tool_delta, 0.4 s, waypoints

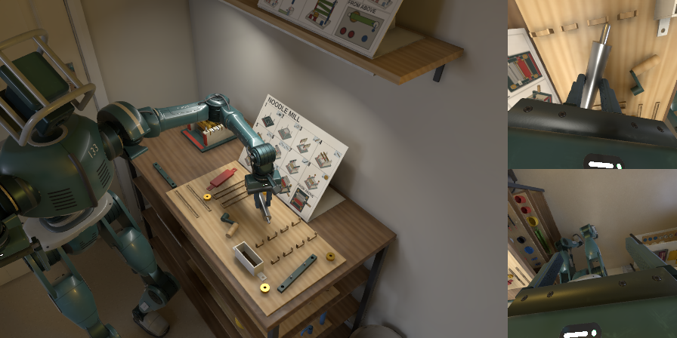R -513 740 495, 0 100 1, -80 0 -61, 110. L 27 964 938, 0 100 0, -97 0 -23, 27. Base. Camera 1854, 0 65 76, 100 0 0

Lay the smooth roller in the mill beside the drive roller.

R500500500 L433514495500500524473 B500500501
